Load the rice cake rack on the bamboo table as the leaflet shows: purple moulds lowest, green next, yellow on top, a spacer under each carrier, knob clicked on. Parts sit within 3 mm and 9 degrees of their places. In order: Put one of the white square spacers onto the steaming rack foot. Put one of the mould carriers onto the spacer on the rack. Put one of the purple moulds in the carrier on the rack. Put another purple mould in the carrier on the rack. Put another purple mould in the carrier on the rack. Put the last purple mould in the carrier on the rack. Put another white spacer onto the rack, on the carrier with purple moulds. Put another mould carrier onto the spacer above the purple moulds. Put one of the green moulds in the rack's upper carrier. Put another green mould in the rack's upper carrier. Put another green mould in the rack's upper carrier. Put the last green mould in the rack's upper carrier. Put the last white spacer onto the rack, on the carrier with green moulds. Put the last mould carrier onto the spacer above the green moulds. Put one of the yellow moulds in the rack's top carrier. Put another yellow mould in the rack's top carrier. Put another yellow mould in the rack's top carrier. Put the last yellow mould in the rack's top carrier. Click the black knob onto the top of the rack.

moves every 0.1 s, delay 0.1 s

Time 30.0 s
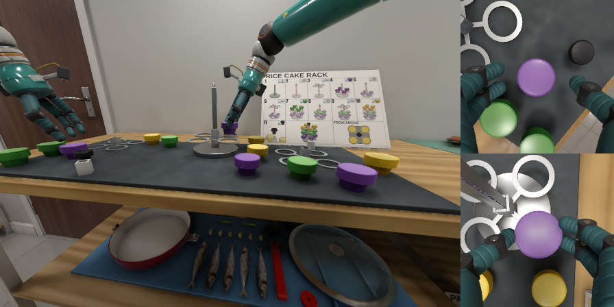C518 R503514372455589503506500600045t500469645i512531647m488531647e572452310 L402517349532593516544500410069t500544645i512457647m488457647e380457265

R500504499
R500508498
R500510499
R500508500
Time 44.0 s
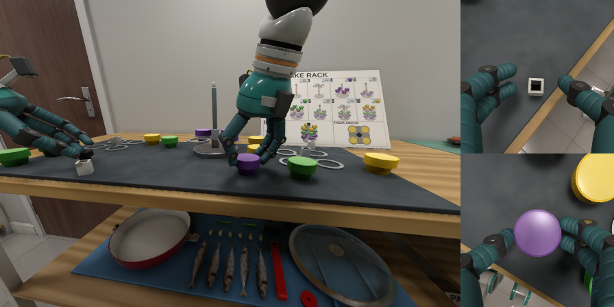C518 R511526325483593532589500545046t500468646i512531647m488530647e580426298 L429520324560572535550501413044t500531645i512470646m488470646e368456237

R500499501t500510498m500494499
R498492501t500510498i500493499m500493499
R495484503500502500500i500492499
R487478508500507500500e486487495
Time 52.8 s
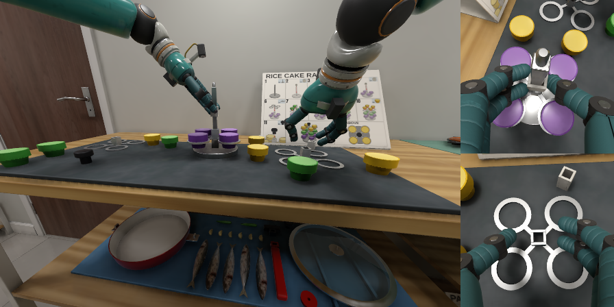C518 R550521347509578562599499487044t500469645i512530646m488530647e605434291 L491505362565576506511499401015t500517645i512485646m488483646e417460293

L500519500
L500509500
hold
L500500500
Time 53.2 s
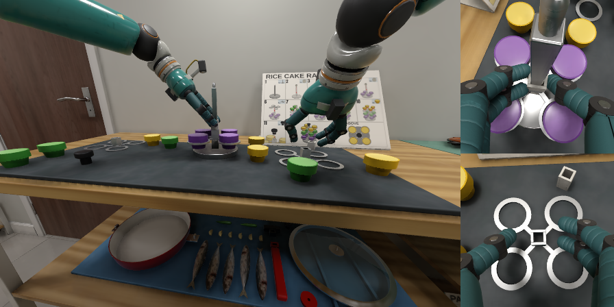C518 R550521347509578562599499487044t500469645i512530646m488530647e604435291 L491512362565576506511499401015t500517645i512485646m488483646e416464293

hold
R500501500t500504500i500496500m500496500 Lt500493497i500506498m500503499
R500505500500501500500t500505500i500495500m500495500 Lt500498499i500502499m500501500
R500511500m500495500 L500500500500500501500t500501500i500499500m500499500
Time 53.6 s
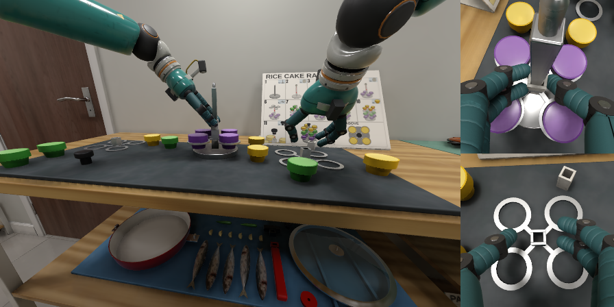C518 R550521347509578562599500486041t500470645i512528646m488528647e604435291 L491512362565576506511499401016t500517645i512485646m488483646e416464293

R500515500t500505500i500495500m500495500 Lt500502500i500498500m500498500
R500516500501500500500t500505500i500495500m500495500 L499500500t500503500i500497500m500497500
R500513500m500495500 L496499500t500504500i500496500m500496500
R500508500t500505500i500495500m500495500 L491497499t500512500i500487500m500488500
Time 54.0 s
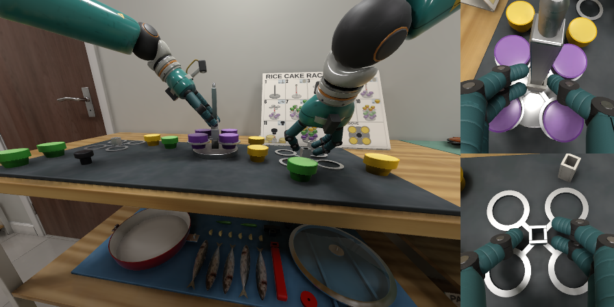C518 R550528347509578562599499486029t500477645i512523646m488522647e603438293 L490512362564576506511499401021t500520645i512482647m488480646e416464293

R500503500t500505500i500495500m500495500 L481495498t500519500i500480500m500480500
R500501500m500495500 L471493497500499500500t500521500i500478500m500479500
Rt500505500i500495500m500495500 L461490497499496501500t500514500m500487500
Rt500505500i500495500m500495500 L454489496499492502500m500494500
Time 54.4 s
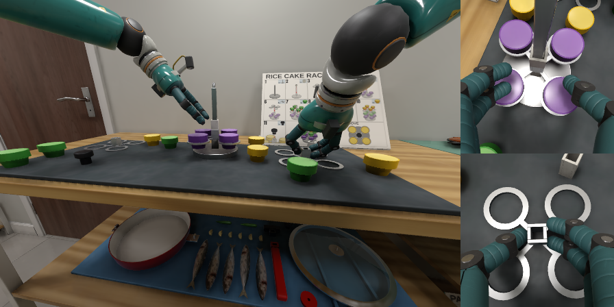C518 R550529347509577563599500486019t500481645i512518646m488517647e603439294 L481509361564577507512499401061t500540646i512462647m488461646e411463291

Rt500499500i500498500m500501500 L450491495499491503500m500498500
Rt500503499i500498499m500497499 L449494495498490503500e471488479
Rt500507497i500496498m500494498 L450497495498490503500
R500499500t500510496i500494497m500492497 L450498495498490503500
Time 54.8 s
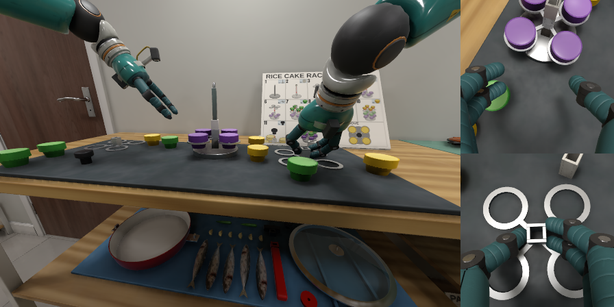C518 R550529347509578563599500486017t500482646i512516647m488516647e603439294 L459506359559579515527498404069t500544646i512457647m488458646e398458282

R498492500i500495498 L449499495498490503500
R495483500i500494498e500487495 L449499496499490503500
R488471498500499500500e497480493 L450498496499491503500
R481461496500498500500e492479493 L449498495498491504500
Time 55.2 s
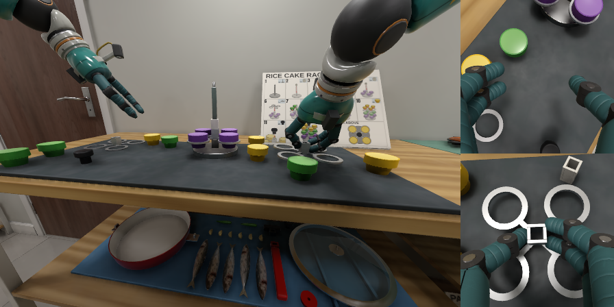C518 R549524347509578562599500486016t500483645i512516646m488515647e603437293 L437505358553582522541497409069t500544646i512457647m488458646e388456273

R474457496500498500500e489477494 L449498495498490504500
R470460495499497500500e484478496 L450501496499490503500
R468461497500497500500e481478497 L450503496499490503500
R467461498500497500500 L450506495499490503500
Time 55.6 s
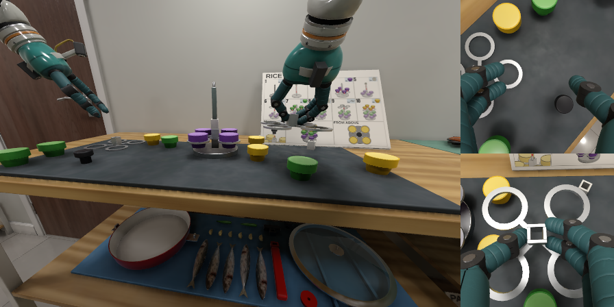C518 R537506345506578563600500490016t500483645i512516646m488515647e598427291 L414505356546585527554498416069t500544646i512457647m488458646e382454266

R467461499500498500500 L450509496499490503500
R466462501500498500500 L451513496498490504500
R464463503500497500500 L455517496498490504500e496502496
R463467504500497500500 L462520497499491503500
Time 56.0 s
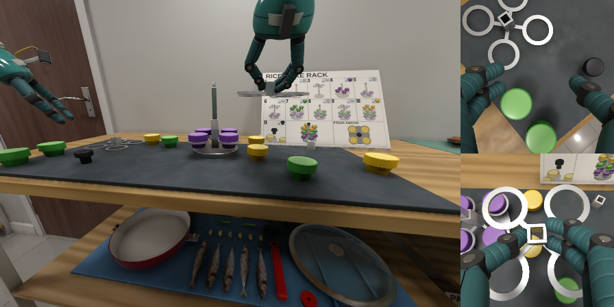C518 R522489345504578563600500494016t500483645i512516646m488515647e589419290 L392510354537588531566499425069t500544646i512457647m488458646e378456261

R460472505500497500500e467487501 L474519498500494502500
R457479507500497500500 L487517499500496501500
R456490509501497500500 L496509500500498501500
R459501509 L500504500
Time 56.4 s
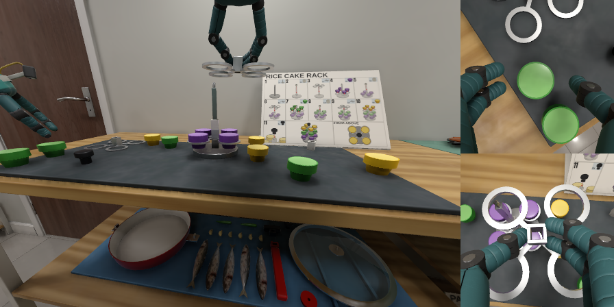C518 R504478347502578563600500498016t500483645i512516646m488515647e575414291 L383517353532589534572500431069t500544646i512457647m488458646e377458260

R468504507500498500500
R479502505
R490501503
hold
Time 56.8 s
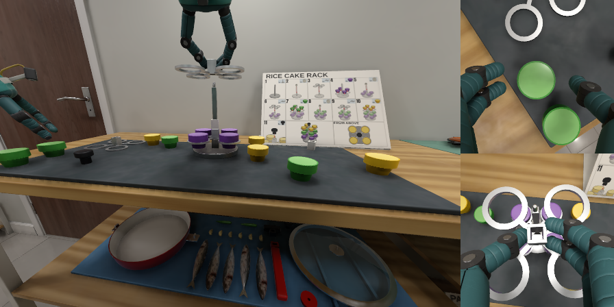C518 R492480350501578563600499500016t500483645i512516646m488515647e562416294 L383518353532589533572500431069t500544646i512457647m488458646e377458260

hold
hold
R501500508
R500500517
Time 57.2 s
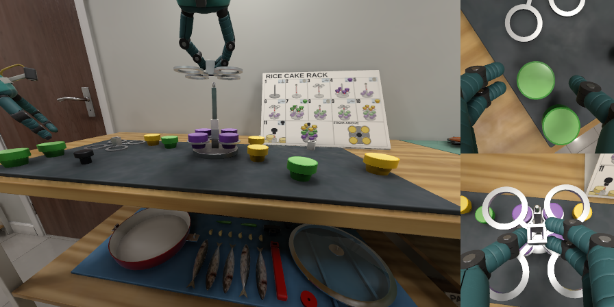C518 R492480350500578563600499500016t500483645i512516646m488515647e561417294 L383518353532589533572500431069t500544646i512457647m488458646e377458260

R500501523500500499500
R500501523e492506504
R500502516500500499500
R500501508
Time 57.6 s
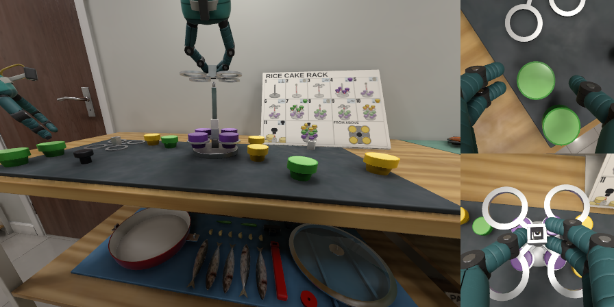C518 R492480360501578563600498500016t500483645i512516646m488515647e559419296 L383518353532589533572500431069t500544646i512457647m488458646e377458260

R500502504
R500504501
R500506500
R500506500
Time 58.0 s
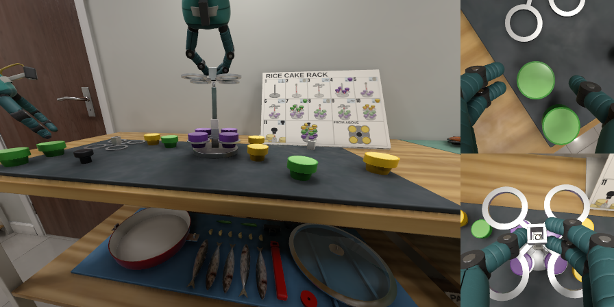C518 R492481361501578563600498500016t500483645i512516646m488515647e559420297 L383517353532589533572500431069t500544646i512457647m488458646e377458260

hold
hold
hold
R500504499
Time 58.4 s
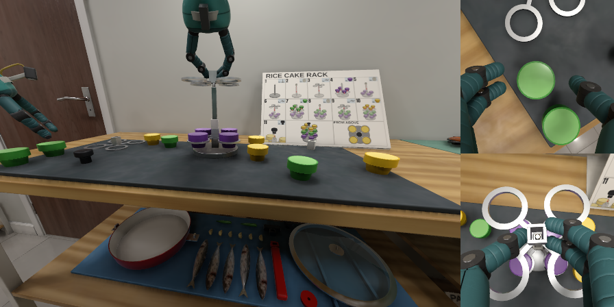C518 R492483361501578563600498500016t500483645i512516646m488515647e558421297 L383517353532589533572500431069t500544646i512457647m488458646e377458260

R500508499
R500511500
R500512500
R500517500
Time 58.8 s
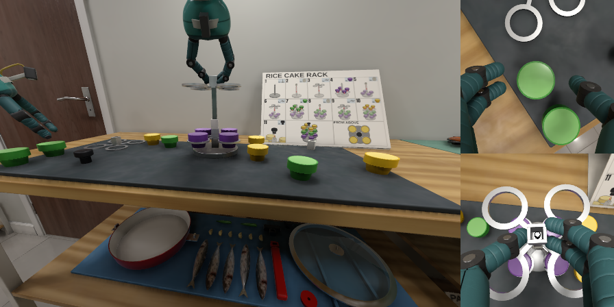C518 R492486361502578563600498500016t500483645i512516646m488515647e558422298 L383517353532589533572500431069t500544646i512457647m488458646e377458260

R500524500
R500534500
R500538500
R500530500e494511506
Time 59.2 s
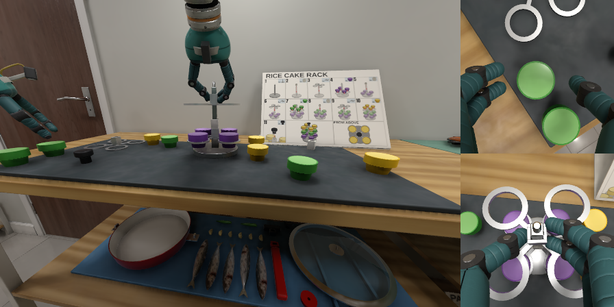C518 R492498361502578563600498500016t500483645i512516646m488515647e557426300 L383517353532589533572500431069t500544646i512457647m488458646e377458260

R500518500
R500507499
hold
R500500500
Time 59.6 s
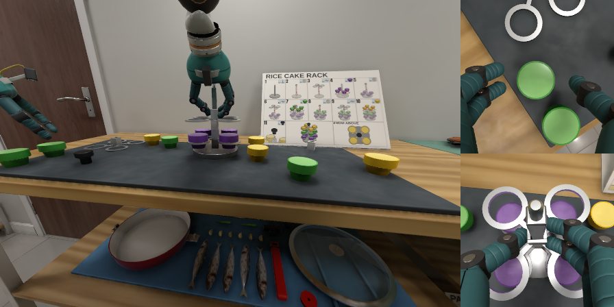C518 R492506361501578563600498500016t500483645i512516646m488515647e556430302 L383518353532589533572500431069t500544646i512457647m488458646e377458260

hold
Rt500506498i500495499m500494498 L500500500t500496500i500504500m500504500
Rt500502500i500498500m500498500 L499505500t500495500i500505500m500505500
Rt500499500i500501500m500501500 L499511500i500505500m500505500
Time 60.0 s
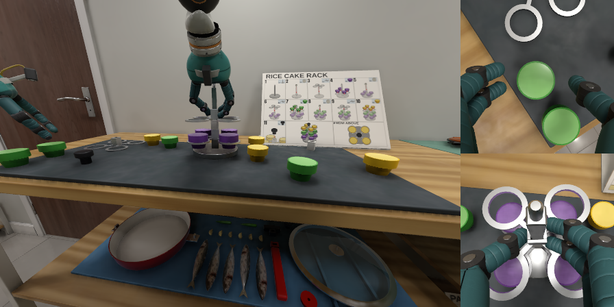C518 R492506361501578563600498500016t500483645i512516646m488516647e556430302 L383518353532589533572500431066t500542646i512459647m488459646e377458260

Rt500498500i500502500m500502500 L500514500t500495500i500505500m500505500
Rt500497500i500503500m500503500 L500515500t500495500i500505500m500505500
R500498497t500496500i500504500m500504500 L500512500t500495500i500505500m500505500
R501495492t500488500i500512500m500513500 L500508500t500495500i500505500m500505500
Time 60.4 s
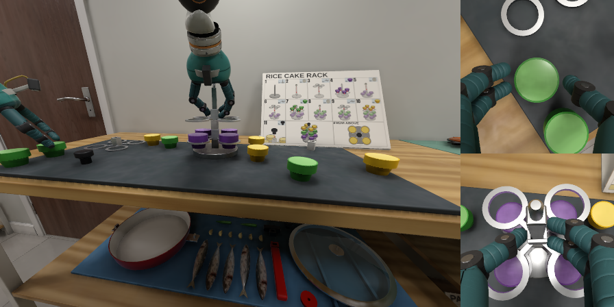C518 R492506361501578563600498500021t500480645i512519647m488518647e556430302 L382524353532589533572500431054t500536646i512465647m488465646e377461261

R504490483t500481500i500519500m500520500 Lt500495500i500505500m500505500
R509488475499498499500t500480500i500521500m500521500 Lt500495500i500505500m500505500
R518490470497492498500t500486500 Lt500499500i500505500m500505500
R527495470495486498500 Lt500496499i500502499m500502500
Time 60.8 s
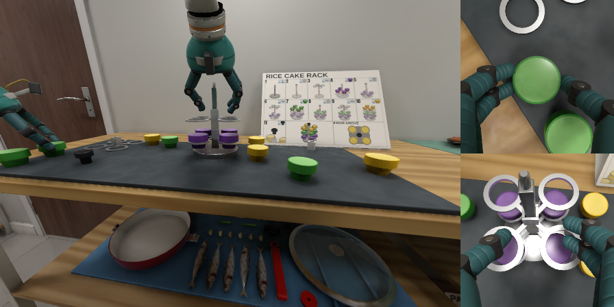C518 R495502352500578562600497503060t500461646i512538647m488538647e559426300 L383526353532589533572500431046t500532646i512469647m488469647e377462261

R532500472493484498500e548490488 Lt500493498i500504499m500503499
R534503474493483498500 Lt500489497i500506498m500505498
R535505475493483498500
R536506475493483497500 L500499500i500507499m500507499
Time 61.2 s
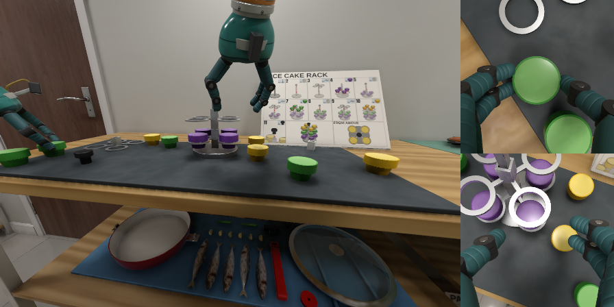C518 R508502340488584554596496528069t500456646i512543647m488542647e579422295 L383525353532589533572500431044t500531645i512469647m488469646e377461261

R535508475493483497500 L503492501
R534510476493484498500 L508484502500501500500
R534513477493484498500e541510479 L520477504500504500500
R532517479493483497500 L532474506500506501500
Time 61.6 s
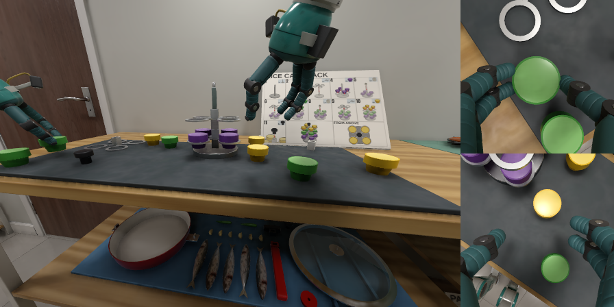C518 R524505329479589541586496551069t500456646i512543647m488542647e601426288 L385521354532589533571500430044t500531645i512469647m488469646e377460261

R529521481494484497500 L541476507500507501500
R525524484494485498500 L545480508500507500500
R516521489495489499500 L548483509500508499500e512491514
R507516495497494499500 L548484509500508500500e515489517
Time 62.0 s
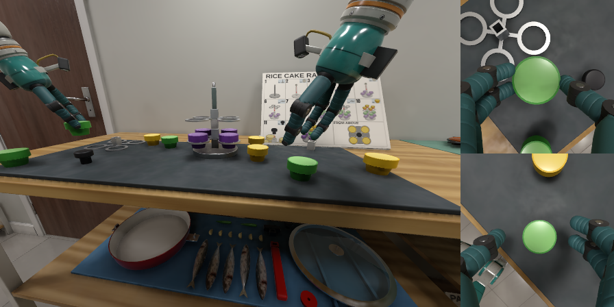C518 R535515321474593527571499570069t500456646i512543647m488542647e614432281 L403511357535589530564501423044t500531645i512469647m488470646e380456264

R502509499499497499500 L548486509500508500500
L549488509500507500500
L549490509500507500500
L549490509500508499500
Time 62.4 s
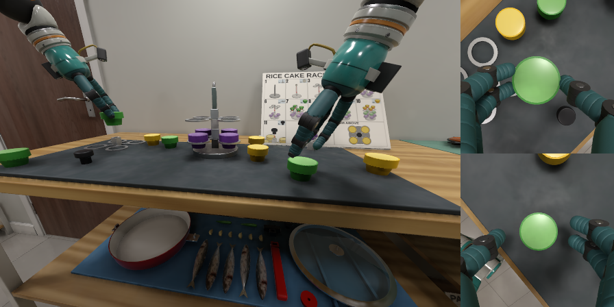C518 R536518320474593525569500573069t500456646i512543647m488542647e616434281 L425505361538589525554501416044t500531645i512469647m488470646e387452271

R500500500 L549490509500508499500
L550491509500507500500
L549491509500507500500e529494520
L550491509500508500500
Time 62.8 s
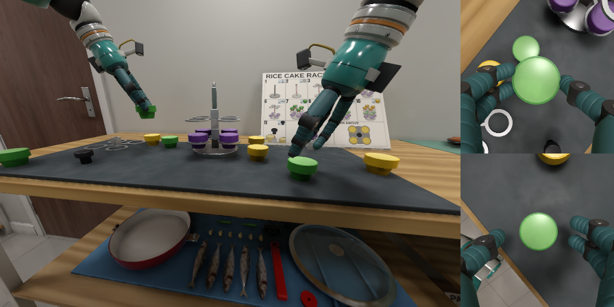C518 R536518320474593525569500573069t500456646i512543647m488542647e615434281 L447501364541589521544500410044t500531645i512469647m488470646e397452280

L550492510500507500500
L549495510500507500500
L547498510501507500500
L545502510501507500500
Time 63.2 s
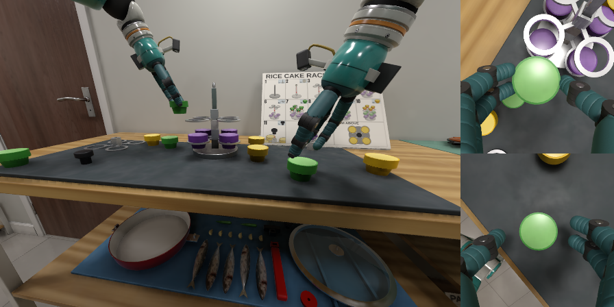C518 R536518320474593525569500573069t500456646i512543647m488542647e615434281 L468498369543589516534500406044t500531645i512469647m488470646e412451289

L533505509500505500500
L522505506
L510502503
hold
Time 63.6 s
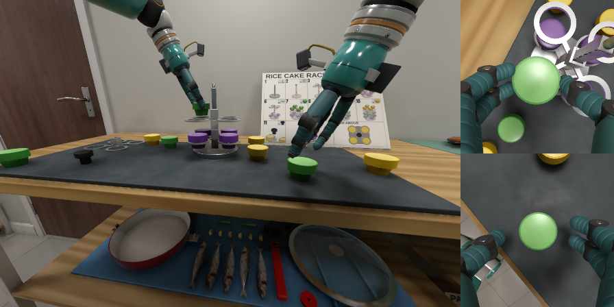C518 R536518320474593525569500573069t500456646i512543647m488542647e615434281 L481500372544589513528500404044t500531645i512469647m488470646e427453295

hold
hold
L500506500
L499510499
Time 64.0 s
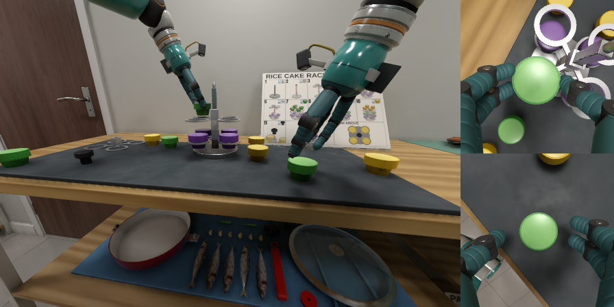C518 R536518320474593525569500573069t500456646i512543647m488542647e615434281 L481500372544589513528500404044t500531645i512469647m488470646e427453295

L499511499
L500509500
L500507500
hold
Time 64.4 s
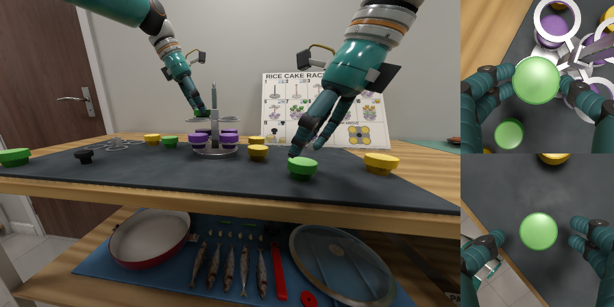C518 R536518320474593525569500573069t500456646i512543647m488542647e615434281 L481505372544589513528500404044t500531645i512469647m488470646e426455295

L499501500
hold
hold
hold
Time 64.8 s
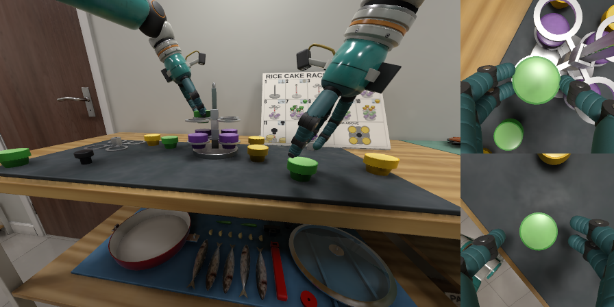C518 R536518320474593525569500573069t500456646i512543647m488542647e615434281 L481505372544589513528500404044t500531645i512469647m488470646e426456295

R500505500t500505500i500495500m500495500 L500500500500501500500t500496499i500504499m500504499
R501511500 Lt500499500i500501500m500501500
R501515500t500505500i500495500 Lt500501500i500498500m500498500
R500516500t500505500i500495500m500495500 L501499500t500502500i500497500m500497500
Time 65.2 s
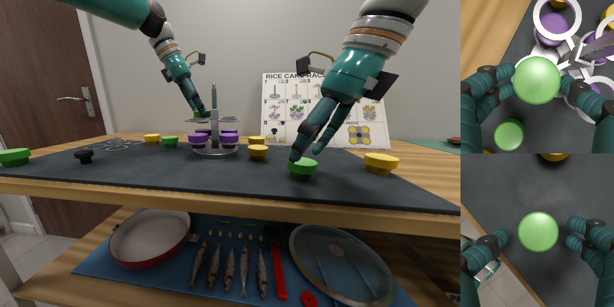C518 R536521320474593525569500573062t500460646i512539647m488539647e615435282 L481505372544589513527500404046t500532645i512469647m488469647e426456295

R500513499t500505500i500495500m500495500 L500496500t500504500i500496500m500496500
R500508500t500505500i500495500m500495500 L497491499t500508500i500492500m500492500
Rt500505500i500495500m500495500 L488485496500498500500t500510500i500491500m500490500
R500501500t500505500i500495500m500494500 L478481492500496500500
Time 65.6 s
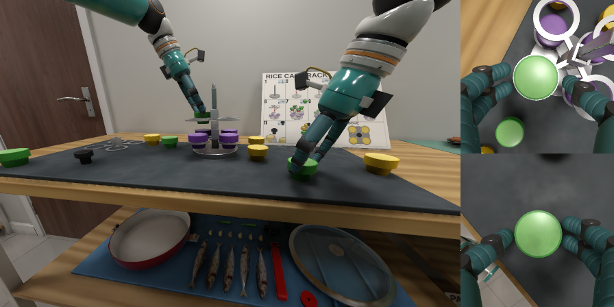C518 R536526320474593525569500573050t500466646i512533647m488533647e614437284 L479502371544589513529500404061t500540645i512461647m488461647e424454294

Rt500505500i500495500m500494500 L465483487500494500500e464482484
Rt500501500i500495500m500499500 L455488484499492501500e458485479
Rt500504499i500498499m500497499 L450494482498490501500e458490478
Rt500507498i500496499m500495498e498497500 L450497482498490501500
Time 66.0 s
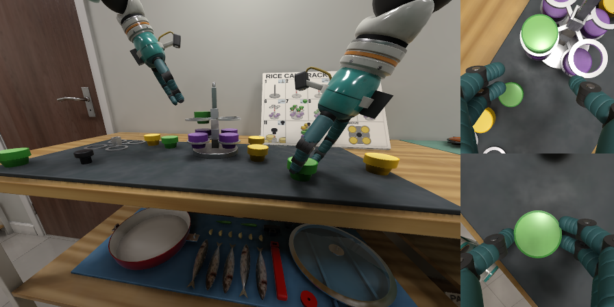C518 R536526320474593525569500573046t500468646i512530647m488531647e614437284 L464496366541589517538500407069t500543645i512458647m488457647e411449289

Rt500511497i500494498m500493498 L451499482499491501500
R500498500 L450499483499491501500
R499493501i500493499m500492499 L450503482499491501500
R497485503t500509498 L450504482499491501500
